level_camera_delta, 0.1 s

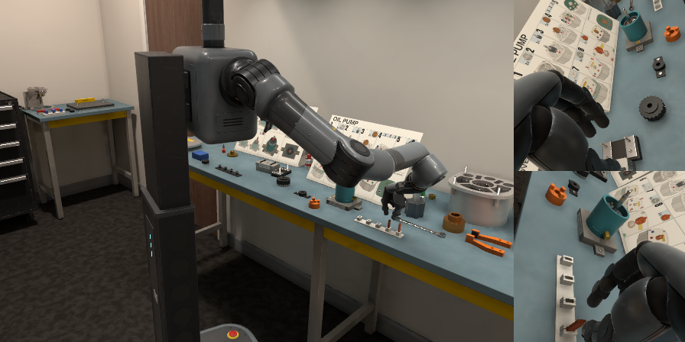R 435 557 1173, -3 100 8, -28 -9 96, 5, tips 17 31 123, 25 61 125, 6 44 75, -13 40 67. L 18 404 1680, 0 100 -1, -94 0 33, 35, tips 17 -21 124, 26 -72 125, 6 -72 125, -13 -41 67. Base. Camera 1443, 0 34 94, 100 -1 0

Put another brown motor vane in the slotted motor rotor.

R500517500500501500499t500500500i500500500m500500500r500500500 L500500500500500500501t500500500i500500500r500500500 B500500500
